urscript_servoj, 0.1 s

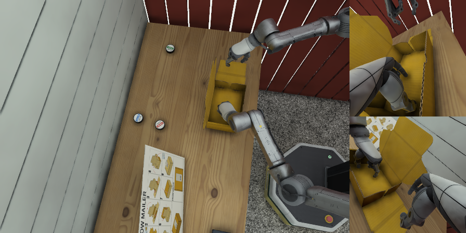R joints 20 62 -26 102 63 -48 4, 641 -414 129, 8 6 -100, 90 43 10, 36, tips 13 15 129, 16 87 131, 7 47 79, -11 43 70. L joints 47 -2 -52 64 34 -54 3, 645 -179 17, 1 0 -100, -55 83 0, 48, tips 11 -6 133, 16 -94 135, 7 -47 80, -11 -44 71. Torso joints 781. Base. Camera 718 327 1388, 13 -31 -94, -98 -18 -7
servoj([0.3518, 1.0889, -0.4558, 1.7887, 1.0955, -0.8446, 0.0736]) # right
rq_move(166) # right
set_thumb([0.013, 0.015, 0.129]) # right
set_index([0.016, 0.087, 0.131]) # right
set_middle([0.007, 0.047, 0.079]) # right
set_ring([-0.011, 0.043, 0.070]) # right
servoj([0.8175, -0.0332, -0.9071, 1.1195, 0.5909, -0.9510, 0.0576]) # left
rq_move(137) # left
set_thumb([0.011, -0.006, 0.133]) # left
set_index([0.016, -0.094, 0.135]) # left
set_middle([0.007, -0.047, 0.080]) # left
set_ring([-0.011, -0.044, 0.071]) # left
set_torso([0.781])
set_base([0.000, 0.000, 0.0000])

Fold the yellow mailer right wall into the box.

servoj([0.3773, 1.1288, -0.4570, 1.7053, 1.3643, -0.8110, -0.2511]) # right
rq_move(171) # right
set_thumb([0.013, 0.015, 0.128]) # right
set_index([0.016, 0.087, 0.130]) # right
set_middle([0.007, 0.047, 0.080]) # right
set_ring([-0.011, 0.043, 0.071]) # right
servoj([0.8084, -0.0397, -0.9131, 1.0854, 0.5942, -0.9208, 0.0468]) # left
rq_move(174) # left
set_thumb([0.013, -0.018, 0.134]) # left
set_index([0.017, -0.089, 0.135]) # left
set_torso([0.779])
set_base([0.000, 0.000, -0.0001])
